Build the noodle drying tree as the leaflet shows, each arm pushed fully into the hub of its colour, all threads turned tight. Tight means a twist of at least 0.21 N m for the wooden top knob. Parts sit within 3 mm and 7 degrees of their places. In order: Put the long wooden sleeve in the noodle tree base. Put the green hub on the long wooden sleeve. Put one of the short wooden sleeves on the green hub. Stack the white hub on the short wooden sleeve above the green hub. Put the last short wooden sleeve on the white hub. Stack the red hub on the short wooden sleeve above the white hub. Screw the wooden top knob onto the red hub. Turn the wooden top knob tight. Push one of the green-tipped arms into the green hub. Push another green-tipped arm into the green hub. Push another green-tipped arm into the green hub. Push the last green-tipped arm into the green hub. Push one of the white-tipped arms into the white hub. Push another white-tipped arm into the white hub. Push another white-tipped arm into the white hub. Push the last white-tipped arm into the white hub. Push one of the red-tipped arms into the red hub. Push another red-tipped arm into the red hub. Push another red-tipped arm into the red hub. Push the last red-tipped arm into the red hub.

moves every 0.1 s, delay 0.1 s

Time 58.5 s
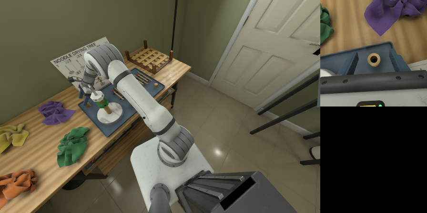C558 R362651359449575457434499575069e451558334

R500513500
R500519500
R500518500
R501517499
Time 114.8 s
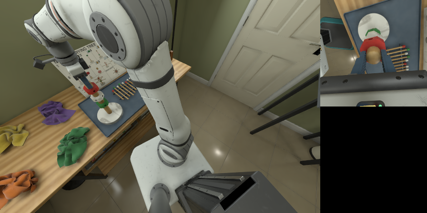C558 R410596343500600500438500579031e487518295

R500500500500513500500
R500500500500509500500
hold
hold
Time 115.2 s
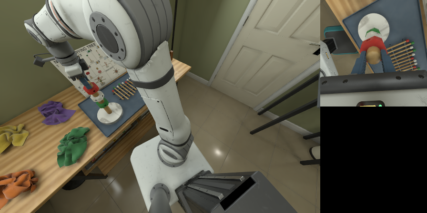C558 R410596343500600500453500588030e487518295

R500499500500505500500
R500499500500510500500
R500500500500513501500
R500500500500512501500
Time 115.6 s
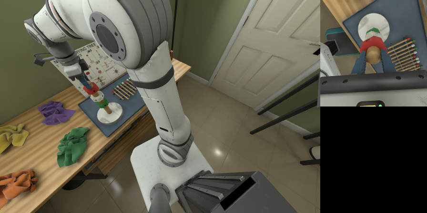C558 R410596343500600500459500591031e487518295

R500500500500508500500
hold
hold
R500500500500507500500
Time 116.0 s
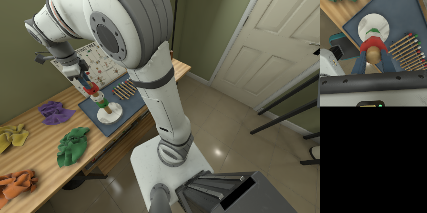C558 R410596343500600500469500595030e487518295

R500500500500512500500
R500500500500515500500
R500500500500516500500
R500500500500516500500
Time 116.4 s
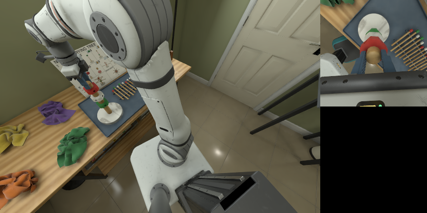C558 R410596343499600500481500598031e487518295

R500499500500515500500
hold
R500500500500504500500
hold
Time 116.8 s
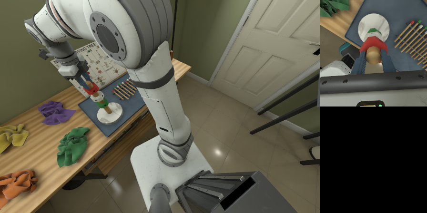C558 R410596343500600500500500600031e487518295

hold
R500500500500519500500
R500500500500536500500
R500500500500530500500
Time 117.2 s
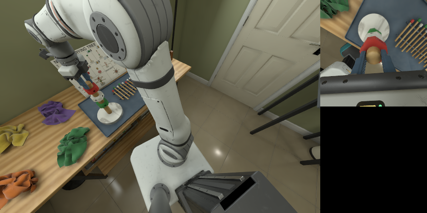C558 R410596343499600500509500600031e487518295

hold
hold
hold
R500499500500501500511
hold
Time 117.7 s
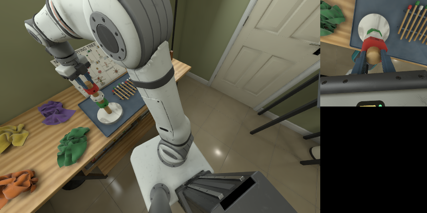C558 R410596343499600500534500594030e487518295

hold
hold
hold
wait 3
R500493500500499500500
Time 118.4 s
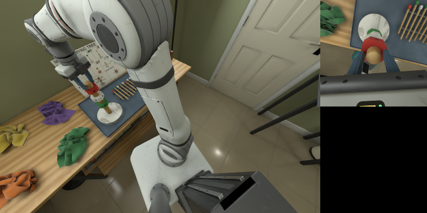C558 R410596343499600500535500594041e487518295

R500482500
R500475504501491502500
R500475510502479505500
R500480517501468508500
